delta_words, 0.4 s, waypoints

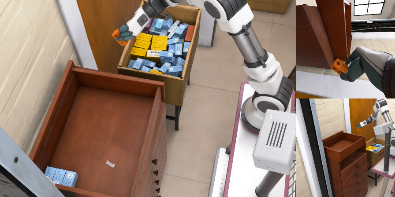R -173 1123 966, -80 58 16, -28 -12 -95, 14, tips 15 26 124, 15 68 125, 6 44 66, -10 41 59. Camera 2175, -5 86 51, 100 6 0

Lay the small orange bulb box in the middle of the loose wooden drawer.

R left 32 up 77 near 126 tipaway 3 ccw 7 close 14t500506499i500493498m500500500r500500500
